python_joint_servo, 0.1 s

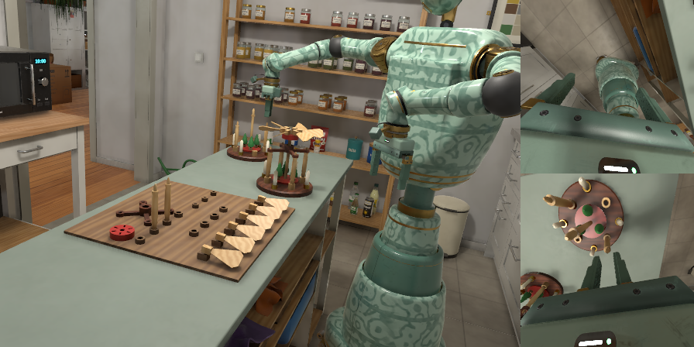R joints 45 94 -60 89 117 -83 58, 325 -611 185, 1 -1 -100, -62 -78 0, 23. L joints 86 45 -107 134 99 -93 119, 298 163 160, -1 0 -100, 0 -100 0, 110. Torso joints 418. Base. Camera 1096 1069 504, -39 -87 -30, -92 38 10
right.servo_j([0.779, 1.649, -1.054, 1.554, 2.047, -1.454, 1.006])
right.gripper.move(0.023)
left.servo_j([1.497, 0.788, -1.863, 2.335, 1.721, -1.631, 2.085])
left.gripper.move(0.110)
torso.move(0.418)
base.move(0.000, 0.000, 0.000)

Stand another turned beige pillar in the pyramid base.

right.servo_j([0.779, 1.647, -1.053, 1.554, 2.045, -1.457, 1.010])
left.servo_j([1.496, 0.791, -1.863, 2.333, 1.721, -1.630, 2.079])
base.move(0.002, 0.002, 0.000)
